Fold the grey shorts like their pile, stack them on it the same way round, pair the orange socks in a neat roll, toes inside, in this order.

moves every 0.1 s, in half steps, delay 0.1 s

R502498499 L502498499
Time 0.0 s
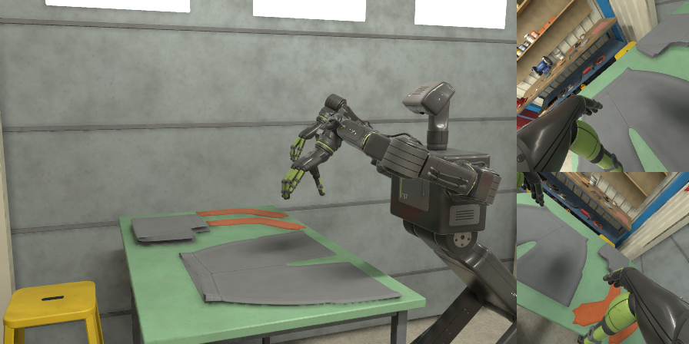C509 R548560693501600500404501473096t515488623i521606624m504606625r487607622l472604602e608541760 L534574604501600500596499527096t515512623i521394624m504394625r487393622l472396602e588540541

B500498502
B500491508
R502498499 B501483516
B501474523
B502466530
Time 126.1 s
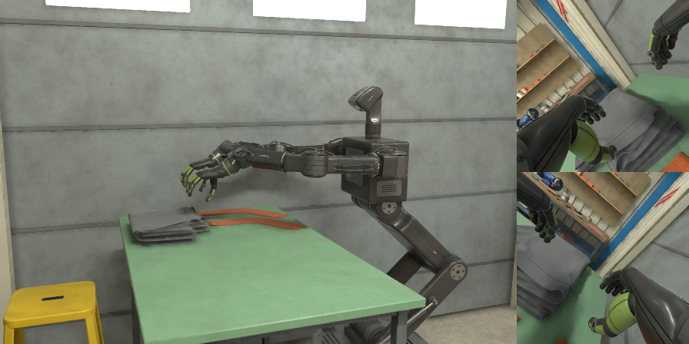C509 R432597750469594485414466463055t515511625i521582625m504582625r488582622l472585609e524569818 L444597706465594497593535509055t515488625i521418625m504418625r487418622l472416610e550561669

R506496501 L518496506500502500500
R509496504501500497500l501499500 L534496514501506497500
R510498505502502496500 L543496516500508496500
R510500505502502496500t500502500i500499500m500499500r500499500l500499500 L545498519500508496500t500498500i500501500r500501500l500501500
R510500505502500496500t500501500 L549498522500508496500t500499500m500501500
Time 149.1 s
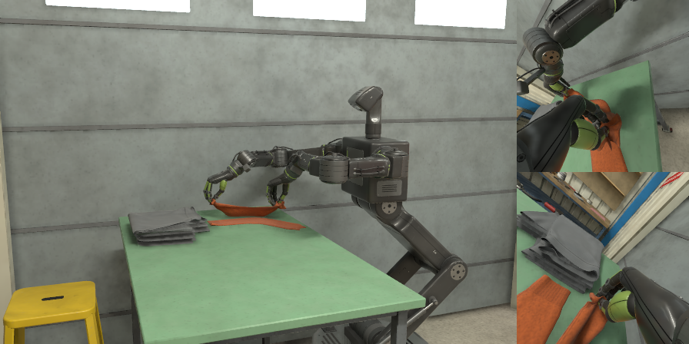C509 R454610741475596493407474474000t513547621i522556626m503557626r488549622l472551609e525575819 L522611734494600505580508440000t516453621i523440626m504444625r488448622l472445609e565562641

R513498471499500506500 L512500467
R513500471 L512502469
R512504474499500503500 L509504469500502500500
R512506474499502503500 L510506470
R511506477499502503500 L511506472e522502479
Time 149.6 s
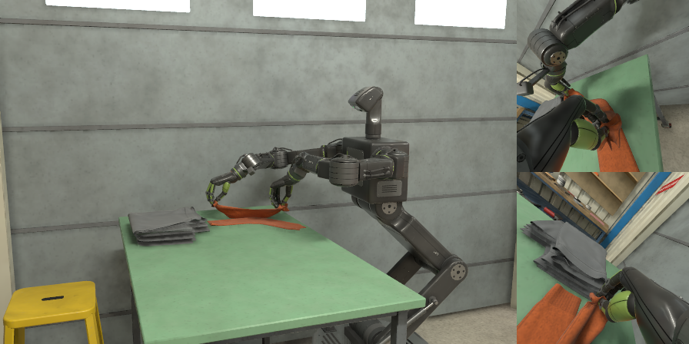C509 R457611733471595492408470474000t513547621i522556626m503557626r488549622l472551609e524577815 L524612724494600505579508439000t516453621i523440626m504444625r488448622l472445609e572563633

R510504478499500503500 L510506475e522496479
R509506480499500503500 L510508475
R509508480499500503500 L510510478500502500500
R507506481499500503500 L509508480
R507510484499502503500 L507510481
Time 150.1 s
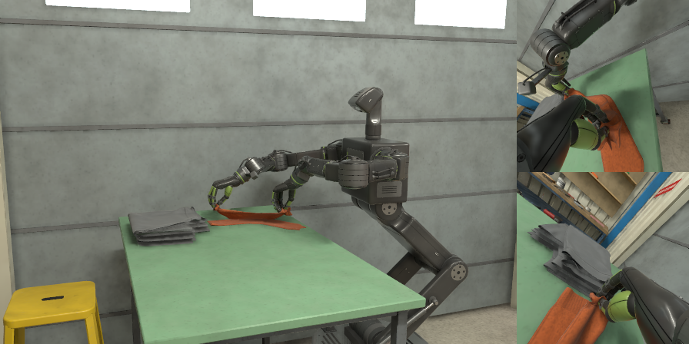C509 R459613727469595491409467475000t513547621i522556626m503557626r488549622l472551609e523579810 L527614718494600505578508438000t516453621i523440626m504444625r488448622l472445609e578564628

R508510486 L506510482
R507510489499500503500 L508508486
R505506492 L505506490
hold
hold
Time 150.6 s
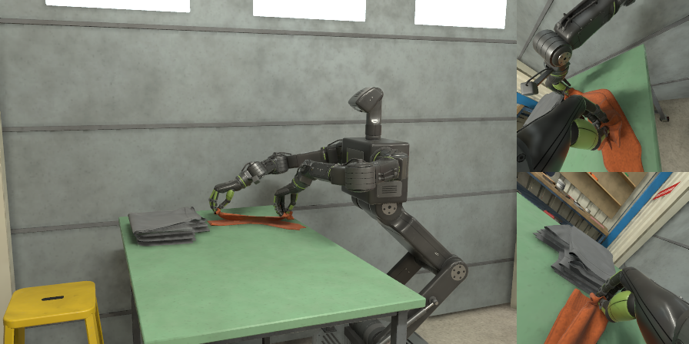C509 R460616724467594491409466476000t513547621i522556626m503557626r488549622l472551609e523581808 L528617714494600505578508438000t516453621i523440626m504444625r488448622l472445609e581565626

hold
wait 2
R500498504 L502498503
Re501496502 L500498504
R502498503
hold
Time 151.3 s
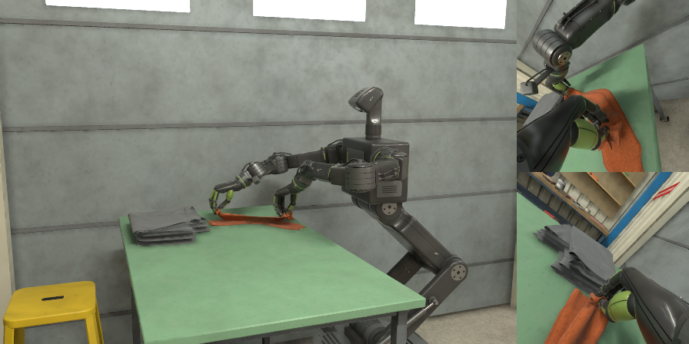C509 R460616724467594491409466476000t513547621i522556626m503557626r488549622l472551609e524580808 L528617714494600505578508438000t516453621i523440626m504444625r488448622l472445609e580565626

hold
hold
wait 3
R504500502 L502500503
R508504505 L502502508
R509506506 L504506510
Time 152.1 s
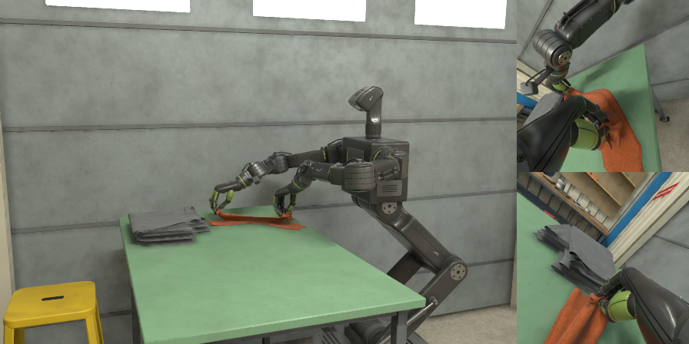C509 R461617725467594491409466476000t513547621i522556626m503557626r488549622l472551609e524581809 L528617715494600505578508438000t516453621i523440626m504444625r488448622l472445609e580565627

R509506506 L504506510
R509506504 L502508508499500503500
R509508504 L503508505
R507508503 L503508505
R506508501 L502508503500502500500
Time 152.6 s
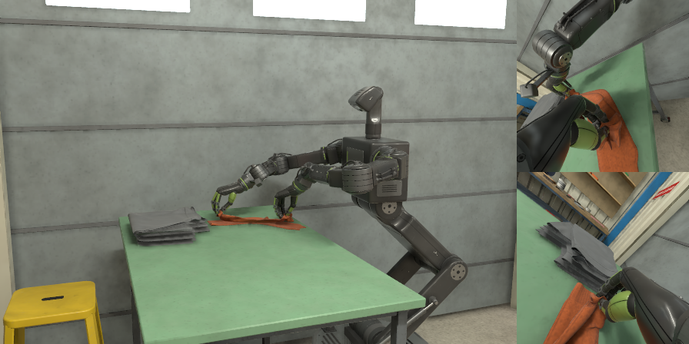C509 R462619726467594491409466476000t513547621i522556626m503557626r488549622l472551609e524582811 L528620716493600505578509438000t516453621i523440626m504444625r488448622l472445609e579567628

R504508500 L503508501
R503508498499500498500 L503508498
R501508494501500497500 L504508495
R501506490 L503506493
R500506488501500497500 L504506491499500498500
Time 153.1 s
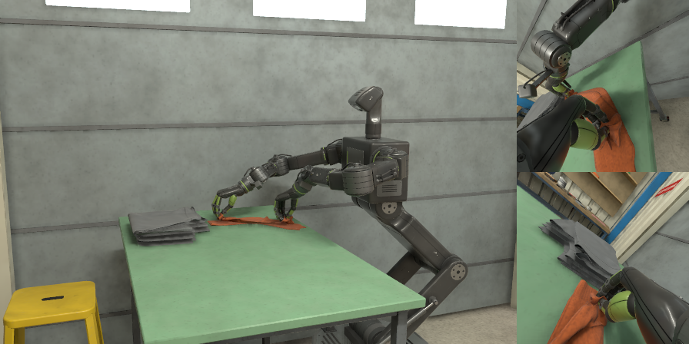C509 R463622724468594492409467475000t513547621i522556626m503557626r488549622l472551609e524583809 L528622716493600505577509437000t516453621i523440626m504444625r488448622l472445609e580568627

R500504488 L504506488
R500502488 L503504489
R501502490 L504502491
R500500496
R500498500500500500500
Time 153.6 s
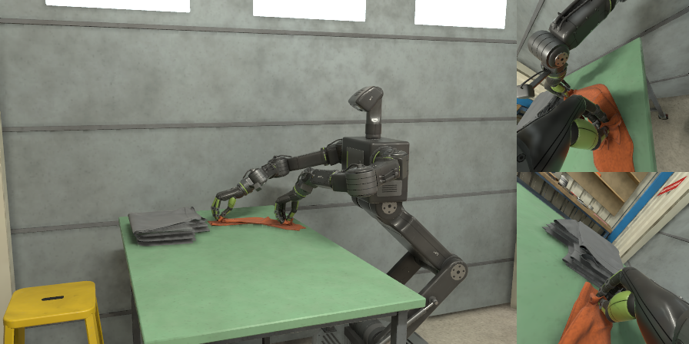C509 R462623722469595492408468476000t513547621i522556626m503557626r488549622l472551609e524584806 L529624713494600505577508437000t516453621i523440626m504444625r488448622l472445609e582569625

hold
hold
L501500502499498498500
hold
L500500500
L502500499
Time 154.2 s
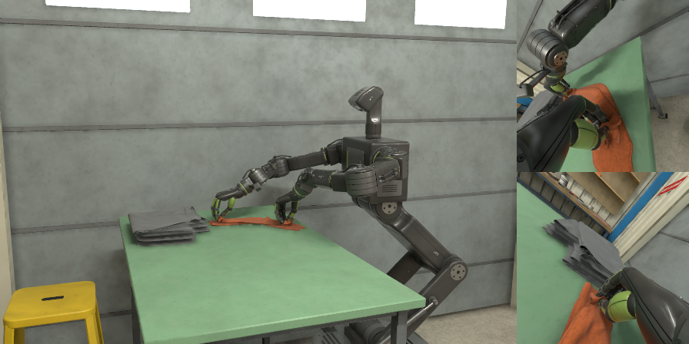C509 R462623722470595492408469475000t513547621i522556626m503557626r488549622l472551609e524584806 L529624713495600504578507438000t516453621i523440626m504444625r488448622l472445609e581569626

L503502501
hold
L503498501t503477487i497519492m500508496
L503496498t501490495i498512496m500504498r500497500l500497500
L505494497497500499500t499508502i499502499m500496500r500492500l499492500
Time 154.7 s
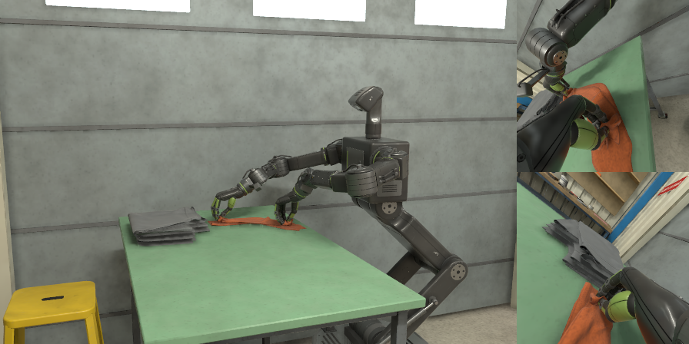C509 R462623722470595492408469475000t513547621i522556626m503557626r488549622l472551609e524584806 L529624713495600504578507438000t516453621i521440626m504444625r488448622l472445609e582569625

L505494497t499514503i500499500m500494501l499492500
L506496499t499518503i500495500m500492501r500492500l500493500
L507498496r500494500l501495500
L507498496t500508500i500495500m500495500r500493500l501494500
L505498497t500503500
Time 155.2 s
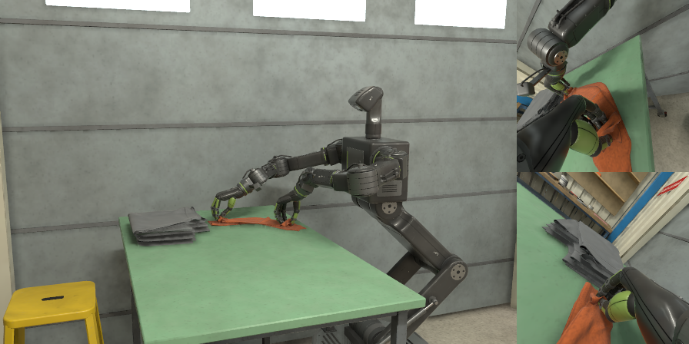C509 R462623722470595492408469475000t513547621i522556626m503557626r488549622l472551609e524584806 L530624711495600503578506438021t515472625i521435626m504435626r487436622l472434609e583568625

L505498497t500504500i500496500m500496500r500495500l500495500
L505498497t500503500l500496500
L506498499t500505500i500495500m500495500r500495500l500495500
L506498499
L507498496t500505500i500495500m500495500r500495500l500495500
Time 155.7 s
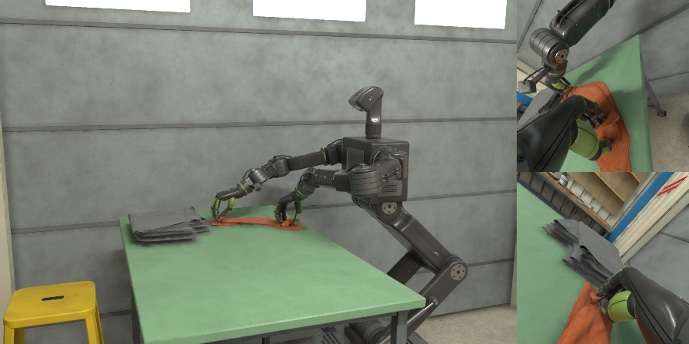C509 R462623722470595492408469475000t513547621i522556626m503557626r488549622l472551609e524584806 L531624710495600503578506438033t515477624i521429626m504429625r487428622l472427610e584568624

L507498496499500498500
L505498497t500505500i500495500m500495500r500495500l500495500
L505498497
L505498497t500505500i500495500m500495500r500495500l500495500
L505498497
